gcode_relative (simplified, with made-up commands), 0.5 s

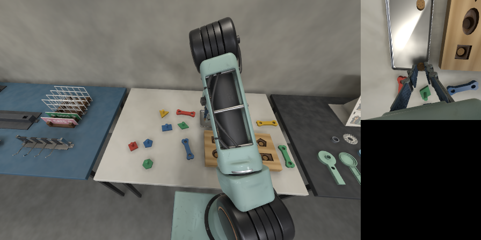R 555 22 69, 1 -1 -100, -95 -32 0, 22. Base. Camera -5 141 751, 61 4 -79, 7 -100 0

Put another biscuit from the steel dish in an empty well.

G91 G1 X-70.0 Y-72.5 Z23.6 A0.0 B-0.1 C16.3 S20.8
